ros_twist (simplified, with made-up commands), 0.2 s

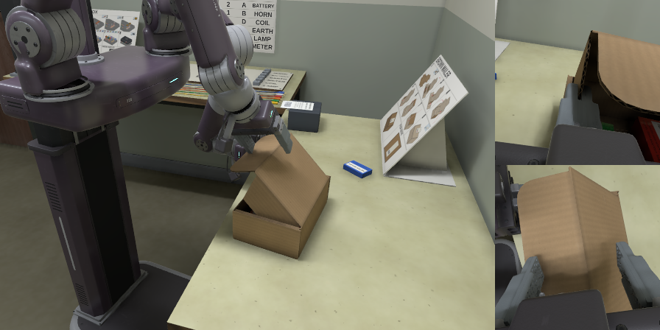R 445 -17 191, 21 55 -81, 97 -2 23, 80. L 452 97 110, 100 0 -4, 0 -100 1, 2. Base. Camera 697 -700 549, -35 80 -49, 91 41 1

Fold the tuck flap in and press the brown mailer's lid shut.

right_twist: {linear: {x: 0.021, y: 0.000, z: -0.054}, angular: {x: 0.00, y: 0.00, z: 0.00}}
right_gripper: {position: 0.080}
left_twist: {linear: {x: 0.000, y: 0.000, z: 0.000}, angular: {x: 0.00, y: 0.00, z: 0.00}}
left_gripper: {position: 0.000}
cmd_vel: {linear: {x: 0.000, y: 0.000}, angular: {z: 0.00}}
